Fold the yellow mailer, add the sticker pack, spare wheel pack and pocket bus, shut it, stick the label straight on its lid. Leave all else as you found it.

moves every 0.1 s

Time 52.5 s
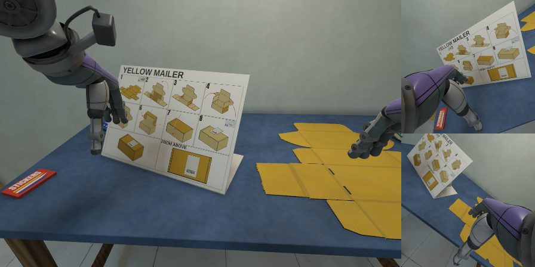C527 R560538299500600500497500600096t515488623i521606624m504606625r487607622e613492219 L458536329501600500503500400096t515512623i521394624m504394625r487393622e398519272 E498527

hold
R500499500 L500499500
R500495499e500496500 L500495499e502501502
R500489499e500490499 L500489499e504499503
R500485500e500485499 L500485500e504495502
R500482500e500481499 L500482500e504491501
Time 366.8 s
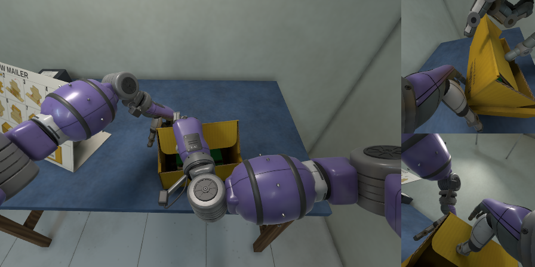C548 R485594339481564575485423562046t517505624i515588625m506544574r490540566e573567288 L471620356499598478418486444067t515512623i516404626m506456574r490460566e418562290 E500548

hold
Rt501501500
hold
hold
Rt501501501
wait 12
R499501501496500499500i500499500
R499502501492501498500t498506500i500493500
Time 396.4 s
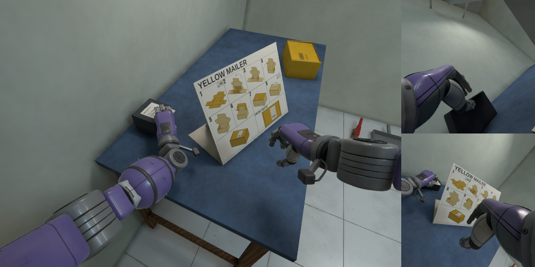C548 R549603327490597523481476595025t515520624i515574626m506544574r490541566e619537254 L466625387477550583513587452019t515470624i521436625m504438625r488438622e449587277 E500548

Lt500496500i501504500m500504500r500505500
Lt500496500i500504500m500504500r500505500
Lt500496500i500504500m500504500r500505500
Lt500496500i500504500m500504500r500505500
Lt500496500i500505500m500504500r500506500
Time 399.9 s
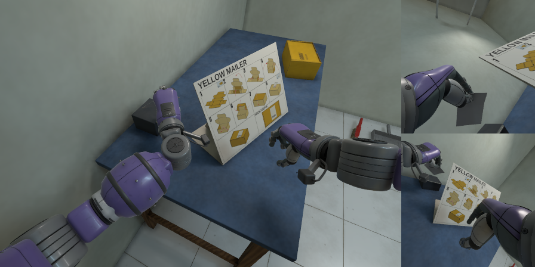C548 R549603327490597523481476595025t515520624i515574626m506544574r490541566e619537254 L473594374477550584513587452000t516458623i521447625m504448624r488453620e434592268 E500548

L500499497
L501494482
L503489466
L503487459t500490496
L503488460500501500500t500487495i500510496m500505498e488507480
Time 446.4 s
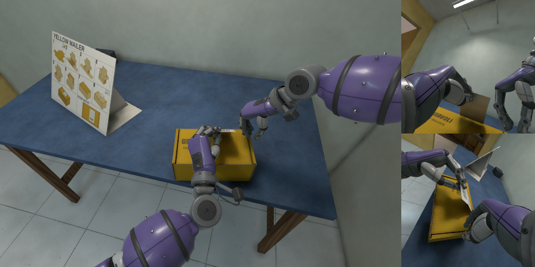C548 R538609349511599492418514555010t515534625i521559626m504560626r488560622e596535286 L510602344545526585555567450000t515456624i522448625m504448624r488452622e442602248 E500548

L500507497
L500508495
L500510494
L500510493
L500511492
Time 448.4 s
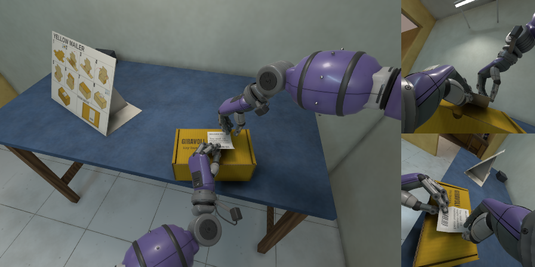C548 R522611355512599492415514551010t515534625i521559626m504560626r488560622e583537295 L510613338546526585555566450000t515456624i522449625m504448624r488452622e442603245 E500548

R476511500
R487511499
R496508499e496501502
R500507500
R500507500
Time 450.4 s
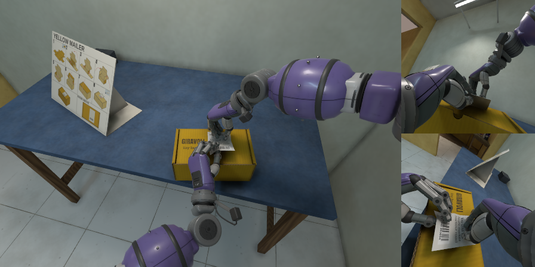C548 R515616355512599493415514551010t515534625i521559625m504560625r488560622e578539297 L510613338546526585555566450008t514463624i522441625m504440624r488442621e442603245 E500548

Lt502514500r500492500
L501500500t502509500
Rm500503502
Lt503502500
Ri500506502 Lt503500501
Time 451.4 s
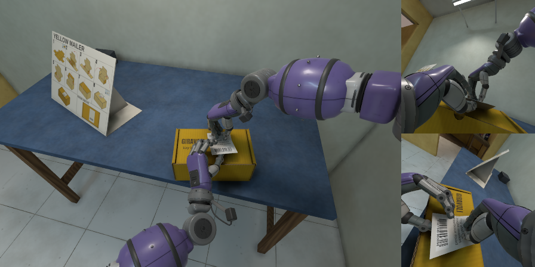C548 R515616355512599493415513551010t515534625i521559626m504560626r488560622e578539297 L510613338551526582552567447025t518475625i521435625m504436625r488435621e438603246 E500548

L495500502500505500500t499496499
L495500501500505500500t498495499
Rm500502501 L497501501
Lt498497500
Ri500503501 Lt498497500
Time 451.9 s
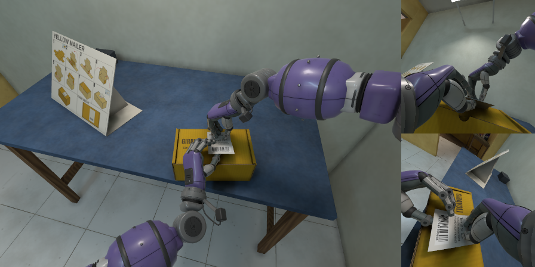C548 R515616355511599493415513551011t515534625i521561626m504560626r488560622e578539297 L508613338556526579549567443021t517471624i521435625m504436625r488435621e434602247 E500548

Lt498498500
Ri500502501m500502500
Lt498499499
hold
Ri500502500 Lt500501500
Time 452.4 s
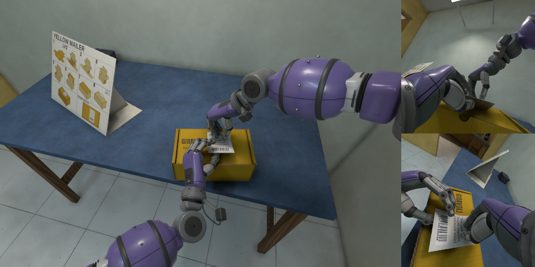C548 R515616355511599493415513551011t515534625i521560626m504561626r488560622e578539297 L508613339556526579549567443019t514469624i521435625m504436625r488435621e434602247 E500548

hold
Rm500499500
L500500499
Ri500501501 L500500498
L500501498
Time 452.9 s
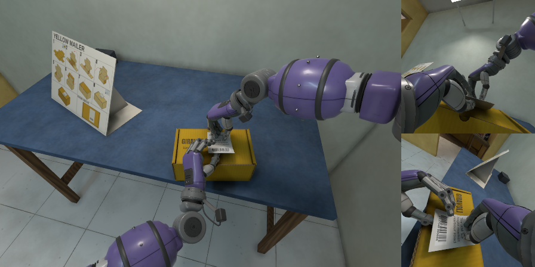C548 R515616355511599493415513551011t515534625i521560625m504560625r488560622e578539297 L508613338556526579549567443020t515471624i521435625m504436625r488435621e434602247 E500548

L500501498
L500501498
Rm500499500 L500501498
Ri501501500
hold
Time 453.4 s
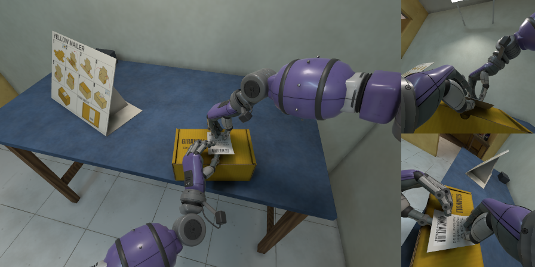C548 R515616355511599493415513551010t515534625i521560626m504560625r488560622e578539297 L508613337556526579549567443020t515471624i521435625m504436625r488435621e434602246 E500548

hold
hold
L500501498
Ri499500500 L500501496
L500500495
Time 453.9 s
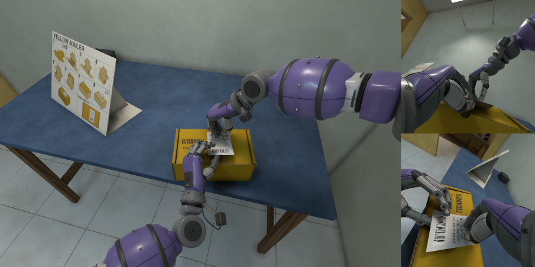C548 R515616355511599493415513551010t515534625i521560625m504559625r488560622e578539297 L508613336556526579549566443020t515471624i521435625m504436625r488435621e433602245 E500548

L501500495
L501501495
Rm500501500 L500501495
L499499494
Ri500499500 L499498492
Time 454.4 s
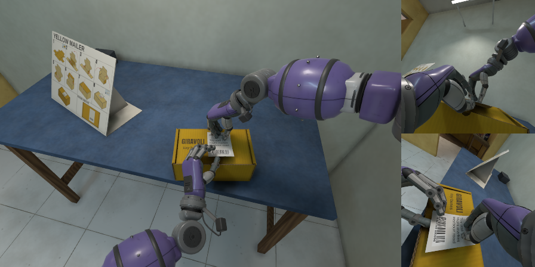C548 R515616355511599493415513551010t515534625i521560625m504559625r488560622e578539297 L508613333556526579549567443020t515471624i521435625m504436625r488435621e432602243 E500548

L499497491
L500497491
L500498495
hold
L500500500
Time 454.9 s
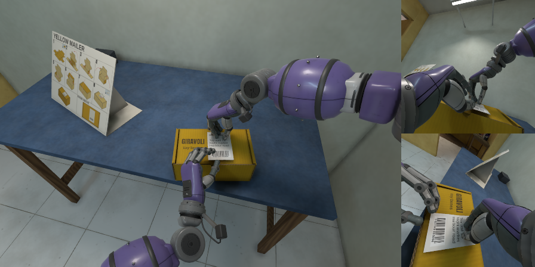C548 R515616355511599493415513551010t515534625i521559625m504560625r488560622e578539297 L508612329556526579549567443020t515471624i521435625m504436625r488435621e431602241 E500548

hold
hold
hold
Ri501501501
hold
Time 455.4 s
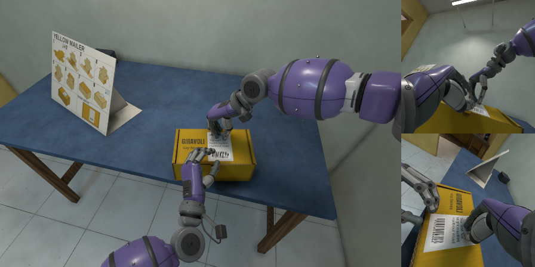C548 R515616355511599493415513551010t515534625i521559625m504560625r488560622e578539297 L508612329556526579549567443020t515471624i521435625m504436625r488435621e431602241 E500548

R502501499 L499500496
R502497499i500501500 L497500487
R505496500 L495501481
R512496501 L495502481
R513502501 L495507486500498500500
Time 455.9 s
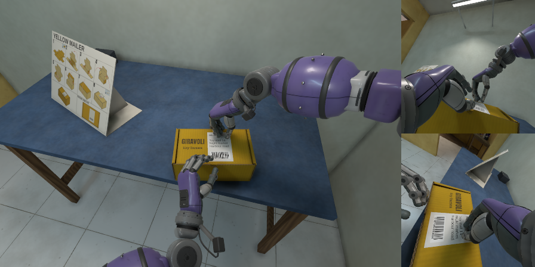C548 R518614355512599493415514551010t515534625i521560626m504560625r488560622e580539296 L506612322556526579549566443020t515471624i521435625m504436625r488435621e428602236 E500548

R507508501 L495514492500496500500
R501508500 L495519496500495500500
R500505500 L494520497500495500500
L494521497500495500500
L495521498500495500500
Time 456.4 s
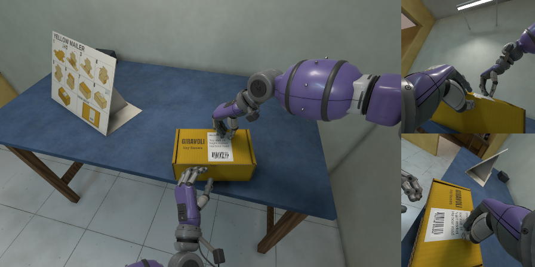C548 R519616355511599493415513551009t515534625i521558625m504559625r488560622e580540296 L502622320549525583553567448020t515471624i521435625m504436625r488435621e431603234 E500548

R501501499 L496516498500496500500
R501497499i500503501 L498507499
R501495489
R500496472i500501500e518487492
R500502469i500499500 L500500500
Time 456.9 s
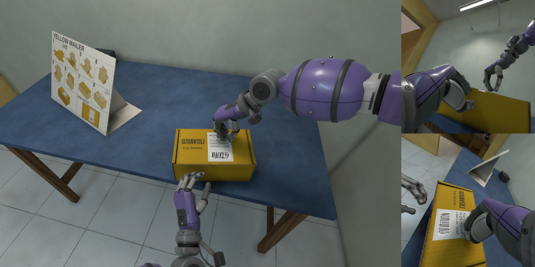C548 R520615349512599493415514551011t515534625i521560626m504560625r488560622e585537294 L501626319546525585555567450020t515471624i521435625m504436625r488435621e433604233 E500548

R500508483
R500510496
hold
Ri500502500
hold
R502501500i500503501
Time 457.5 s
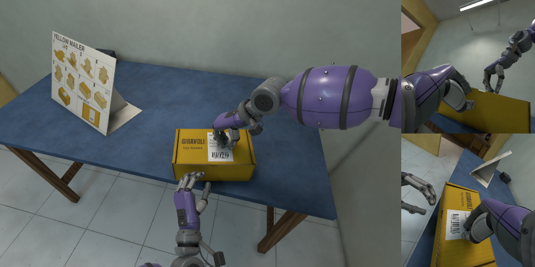C548 R519617345511599493415513551009t515534625i521558625m504559625r488560622e586537293 L501626319546525585555567450020t515471624i521435625m504436625r488435621e433604233 E500548

R502495500i500503501
R494493500i500503501
R479496500i500501500
R477503500i500499500
R488508501
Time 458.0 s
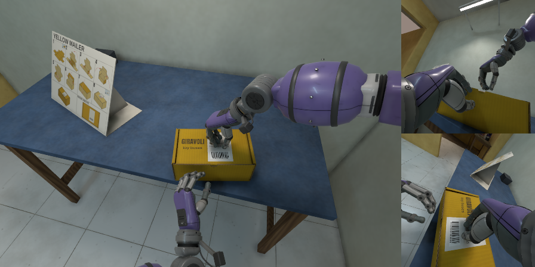C548 R513615345512599493415514550011t515534625i521561626m504560625r488560622e583537295 L501626319546525585555567450020t515471624i521435625m504436625r488435621e433604233 E500548

R498509500
hold
R502505499i500501500
hold
R502502499i500502500
R502496499
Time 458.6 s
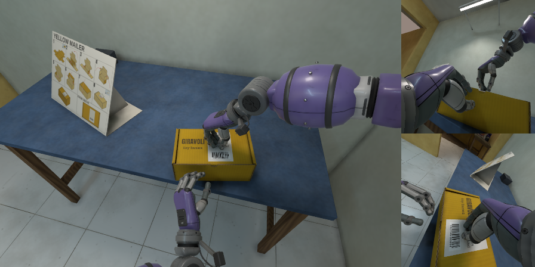C548 R512617346511599493415513551009t515534625i521558625m504559625r488560622e582538295 L501626319546525585555567450020t515471624i521435625m504436625r488435621e433604233 E500548

R502493490e506490498
R500495473
R500502470i500499500
R500510483
R500510497
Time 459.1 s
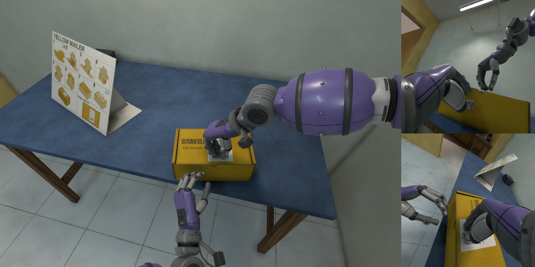C548 R512617336512599493415514551010t515534625i521559625m504560625r488560622e586536293 L501626319546525585555567450020t515471624i521435625m504436625r488435621e433604233 E500548

R500506500
Ri500502501
hold
R502500500i500503501
R502494500m500502501
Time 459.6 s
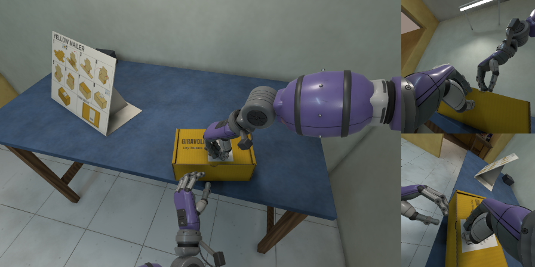C548 R512617336512599493415514551010t515534625i521559625m504560625r488560622e586536293 L501626319546526585555567450020t515471624i521435625m504436625r488435621e433604233 E500548

R508492500i500503501
R520495500i500501500
R522502500i500499500m500499500
R512509500e504501497
R503511500
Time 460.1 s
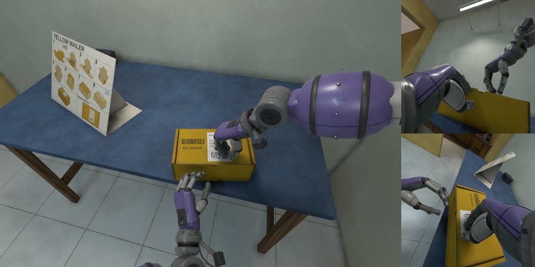C548 R519617336511599493415513551009t515534625i521559625m504559625r488560622e591535290 L501626319546525585555567450020t515471624i521435625m504436625r488435621e433604233 E500548

R499506500
hold
Rm500502501
Ri500503501m500503501
Ri500504501
hold
Ri501505501
Rm499503501
R501500499t500495500i501510501m499509501r500505500
R501493499t500489500i500518501m499516501r500509500
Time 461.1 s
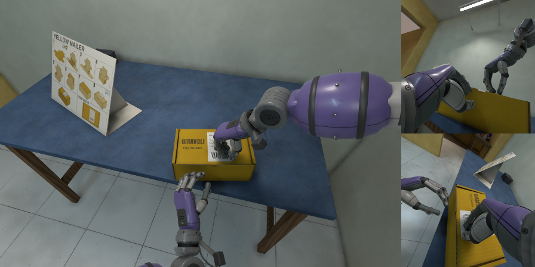C548 R519617336512599493415514551012t515533625i521560625m504561625r487562622e591535290 L501626319546525585555567450020t515471624i521435625m504436625r488435621e433604233 E500548

R503484498500501500500t500485500i500523500m500517500r500515500 L500500503
R509476495501503501500t500484500m501516500r500511500 L500500507
R517472492502505503500i500506500m501508500r500511500 L500500509
R523468489503506504500i500499500m500503500 L500500510
R525467487502507504500i500498500m500499500 L501500510
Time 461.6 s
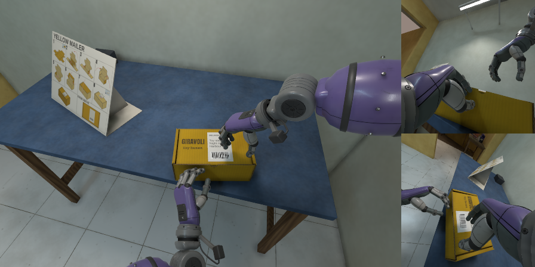C548 R526604332508600496418509556052t515514625i521581625m504581625r487580622e601529282 L501626323546525585555567450020t515471624i521435625m504436625r488435621e434604235 E500548

R526467487502508504500e528485469 L501500509
R526467487503508504500 L500500509m500499500
R526467487503508504500 L500500509
R520475490501506503500 L500500509
R509487495 L500500509m500499501
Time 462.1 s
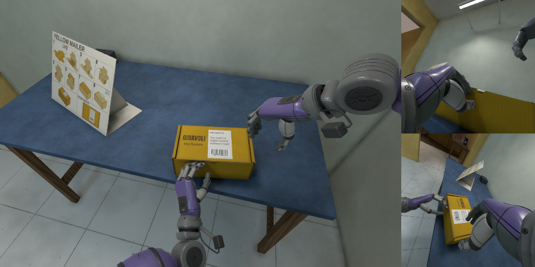C548 R539587326500600500426500568052t515514625i521580625m504580625r487581622e614524265 L501626328546525585555567450020t515471624i521435625m504436625r488435621e436604239 E500548

L499501509
L499501509
L500500507
hold
hold
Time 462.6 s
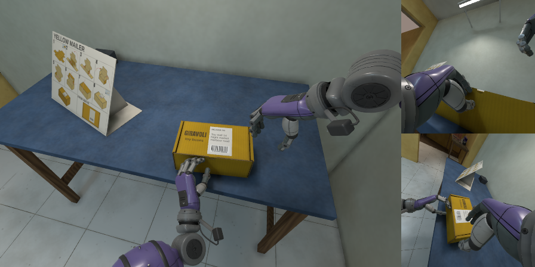C548 R539586326500600500427500568052t515514625i521580625m504580625r487581622e615524264 L501626332546525585555567450020t515471624i521435625m504435626r488435621e437603241 E500548

hold
L500499488t500506500i500495500m500495500r500495500
L499497475t500511500i500489500m500490499r500489500
L494491472500501500500t500515500i500486500m500486500r500486500
L487483474500502500500
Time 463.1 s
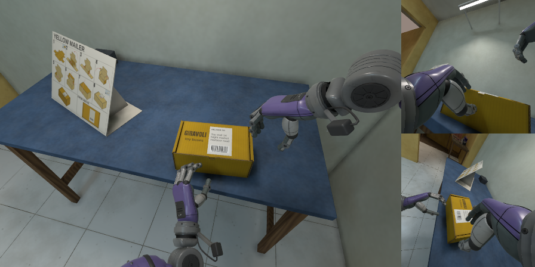C548 R539586326500600500426500568052t515514625i521580625m504580625r487581622e615524264 L499623322547526584555567449046t515483624i521423626m504423625r488422622e432603235 E500548

L480477478500503500500e464491485
L476473480500503500500e461488488
L474471480501503500500
L474470480501503500500
L475471480501504500500
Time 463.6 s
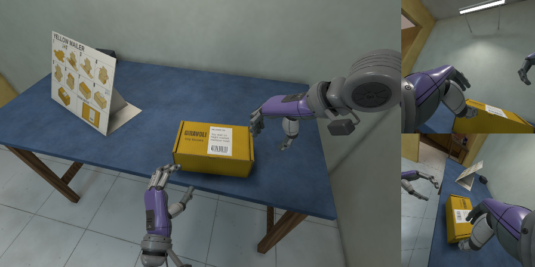C548 R539586325500600500426500568052t515514625i521580625m504580625r487581622e615524264 L486607310552526581551567446052t515487624i521420625m504420626r488419621e412596227 E500548

L474471480501504500500
L474471481501503499500
L477473482501503499500
L486483489
hold
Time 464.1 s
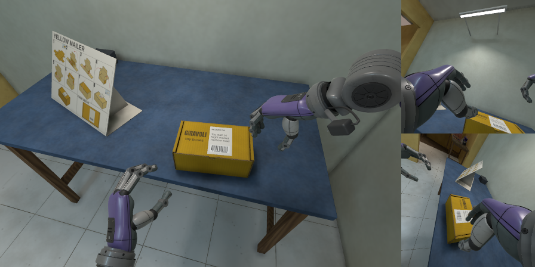C548 R539586326500600500427500568052t515514625i521580625m504580625r487581622e615524264 L476595301556526578548567443052t515487624i521420625m504420626r488419621e395583222 E500548

L500500500
L501500500500500500500
hold
hold
hold
